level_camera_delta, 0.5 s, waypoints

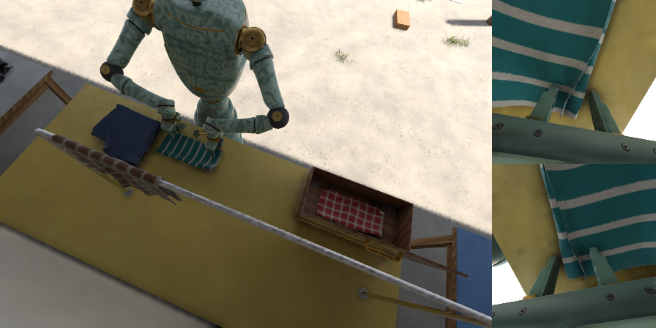R -315 1059 629, -2 100 -6, -36 -7 -93, 48. L -96 1059 535, -1 100 -5, 37 5 93, 48. Base. Camera 1073, 6 92 40, 100 -6 0

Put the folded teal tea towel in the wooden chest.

R499500498500500500491 L499501497498500501490 B500500500
